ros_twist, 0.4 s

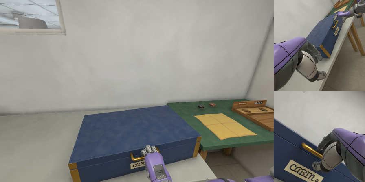R 516 -143 127, 77 0 -64, 64 0 77, 30, tips 15 24 124, 21 70 125, 4 70 125, -13 70 122. L 378 341 242, 15 -19 -97, -62 74 -24, 32, tips 14 -23 124, 21 -70 125, 4 -70 125, -13 -71 121. Base. Head -14 20. Camera 187 -22 562, 91 -23 -34, -24 -97 0

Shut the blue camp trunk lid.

right_twist: {linear: {x: -0.028, y: -0.003, z: 0.024}, angular: {x: 0.00, y: 0.00, z: 0.00}}
right_gripper: {position: 0.034}
right_thumb: {thumb_x: -0.001, thumb_y: -0.003, thumb_z: 0.000}
right_index: {index_x: 0.000, index_y: 0.005, index_z: 0.000}
right_middle: {middle_x: 0.000, middle_y: 0.006, middle_z: 0.000}
right_ring: {ring_x: 0.000, ring_y: 0.006, ring_z: 0.000}
left_twist: {linear: {x: 0.000, y: 0.000, z: 0.000}, angular: {x: 0.00, y: 0.00, z: 0.00}}
left_gripper: {position: 0.032}
left_thumb: {thumb_x: 0.000, thumb_y: 0.000, thumb_z: 0.000}
left_index: {index_x: 0.000, index_y: 0.000, index_z: 0.000}
left_middle: {middle_x: 0.000, middle_y: 0.000, middle_z: 0.000}
left_ring: {ring_x: 0.000, ring_y: 0.000, ring_z: 0.000}
cmd_vel: {linear: {x: 0.000, y: 0.000}, angular: {z: 0.000}}
head: {pan: 0.00, tilt: 0.00}
